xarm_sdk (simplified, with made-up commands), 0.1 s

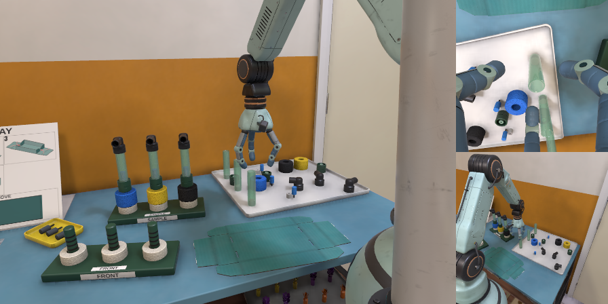R 454 -18 155, -1 1 -100, 82 58 0, 67, tips 0 -42 147, 36 21 147, -36 21 146. Base. Camera -154 449 406, 82 -50 -28, -53 -85 -3
arm.set_servo_cartesian([453.6, -17.8, 155.4, -179.7, -0.6, 125.1])
arm.set_gripper_position(403)
arm.move_thumb(0.0, -41.6, 146.7)
arm.move_index(36.0, 21.1, 146.5)
arm.move_middle(-36.0, 21.1, 146.1)
base.move(0.0, 0.0, 0.0)

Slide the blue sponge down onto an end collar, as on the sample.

arm.set_servo_cartesian([488.2, -56.9, 146.4, -179.8, -0.1, 125.9])
arm.set_gripper_position(408)
arm.move_thumb(0.0, -41.9, 146.7)
arm.move_index(36.8, 21.2, 146.6)
arm.move_middle(-36.4, 21.3, 146.2)
base.move(0.0, -0.1, 0.0)
